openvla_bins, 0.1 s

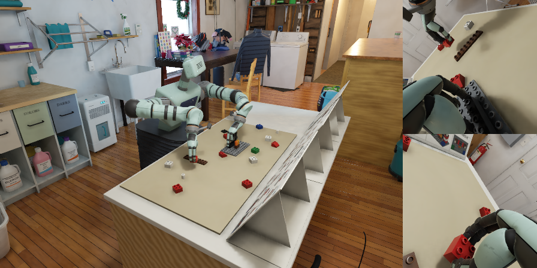R -37 111 1196, 2 91 41, -16 41 -90, 25, tips 13 19 104, 21 57 105, 7 57 105. L 167 45 1391, 2 91 42, 59 -35 72, 44, tips 13 -3 104, 13 -81 106, 5 -38 53. Base. Camera 1459, -2 -91 -41

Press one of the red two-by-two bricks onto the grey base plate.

142 121 138 128 107 119 33 128 128 128 128 128 128 128 128 128 130 119 133 128 127 128 171 128 128 128 128 128 128 128 128 129 128 128 128
